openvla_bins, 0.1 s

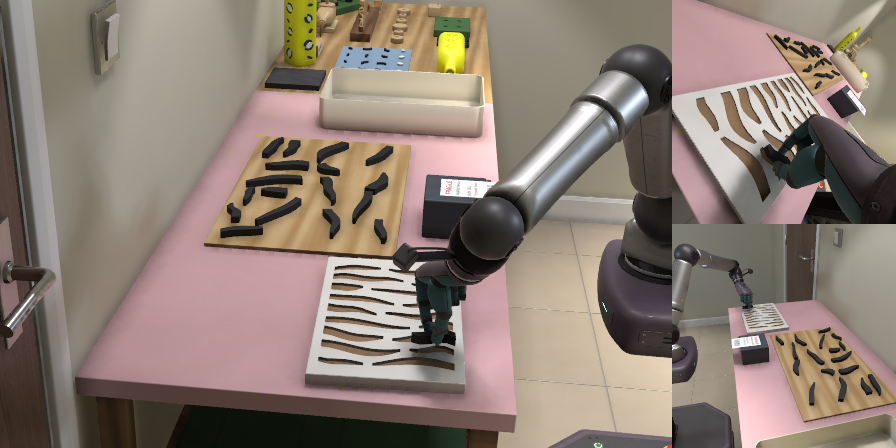R 135 148 1397, -1 91 42, -32 -41 85, 3, tips 15 34 124, 16 59 125, 7 45 63, -10 43 56, -22 42 51. Base. Camera 774, 2 -91 -42

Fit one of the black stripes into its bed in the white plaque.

128 130 129 128 128 128 0 128 128 128 128 128 128 128 128 128 128 128 128 128 128 128 128 128 128
